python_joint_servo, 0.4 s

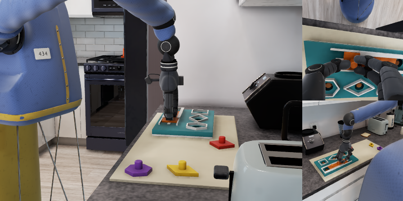R joints 110 15 -107 116 -64 12 80, 609 103 44, -1 11 -99, -37 92 11, 7, tips 0 -16 158, 15 12 160, -15 14 160. Torso joints 655. Camera 1177 -1112 370, -46 87 -19, 88 47 0
arm.servo_j([1.926, 0.261, -1.874, 2.020, -1.122, 0.210, 1.393])
arm.gripper.move(0.007)
arm.move_thumb(0.000, -0.016, 0.158)
arm.move_index(0.015, 0.012, 0.160)
arm.move_middle(-0.015, 0.014, 0.160)
torso.move(0.655)

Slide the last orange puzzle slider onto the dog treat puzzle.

arm.servo_j([1.919, 0.190, -1.852, 1.996, -1.123, 0.208, 1.443])
arm.gripper.move(0.000)
arm.move_thumb(0.000, -0.014, 0.157)
arm.move_index(0.015, 0.011, 0.159)
arm.move_middle(-0.015, 0.010, 0.158)
